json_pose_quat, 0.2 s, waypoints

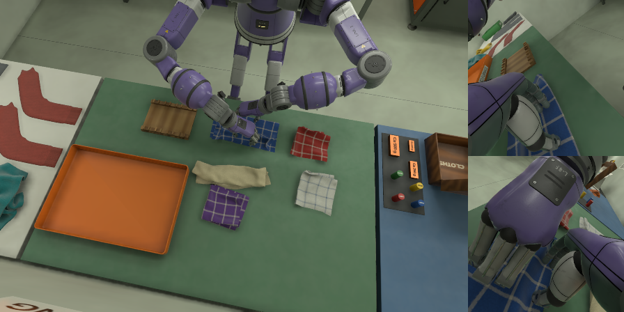R 482 12 27, 0 0 -100, 0 100 0, 48, tips 15 15 125, 21 78 125, 4 79 125, -12 79 121. L 398 12 27, 0 0 -100, 0 100 0, 49, tips 15 -15 124, 21 -78 125, 4 -79 126, -12 -79 122. Base. Camera 957 43 971, -37 -5 -93, -19 98 2
{"right": {"position": [0.482, 0.012, 0.027], "rotation": [0.002, -0.002, 1.000, 0.000], "gripper": 0.048, "thumb": [0.015, 0.015, 0.125], "index": [0.021, 0.078, 0.125], "middle": [0.004, 0.079, 0.125], "ring": [-0.012, 0.079, 0.121]}, "left": {"position": [0.398, 0.012, 0.027], "rotation": [0.000, -0.001, 1.000, 0.001], "gripper": 0.049, "thumb": [0.015, -0.015, 0.124], "index": [0.021, -0.078, 0.125], "middle": [0.004, -0.079, 0.126], "ring": [-0.012, -0.079, 0.122]}, "base": [0.000, 0.000, 0.000]}

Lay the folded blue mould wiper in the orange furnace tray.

{"right": {"position": [0.483, 0.012, 0.021], "rotation": [0.002, -0.003, 1.000, 0.000]}, "left": {"position": [0.398, 0.012, 0.022], "rotation": [0.001, -0.001, 1.000, 0.000], "thumb": [0.015, -0.014, 0.124], "middle": [0.004, -0.078, 0.126], "ring": [-0.012, -0.080, 0.122]}}
